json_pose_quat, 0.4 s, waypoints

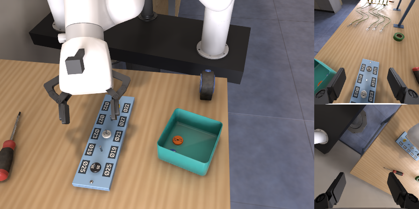R 382 -90 329, 0 3 -100, 70 72 2, 89. L 678 162 147, 75 31 -59, 39 -92 0, 89. Camera 953 403 565, -62 -22 -76, -31 95 -3
{"right": {"position": [0.382, -0.090, 0.329], "rotation": [0.006, -0.375, -0.927, -0.013], "gripper": 0.089}, "left": {"position": [0.678, 0.162, 0.147], "rotation": [0.089, -0.873, -0.176, -0.446], "gripper": 0.089}}

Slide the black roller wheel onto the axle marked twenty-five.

{"left": {"position": [0.665, 0.161, 0.158], "rotation": [0.091, -0.873, -0.177, -0.445]}}
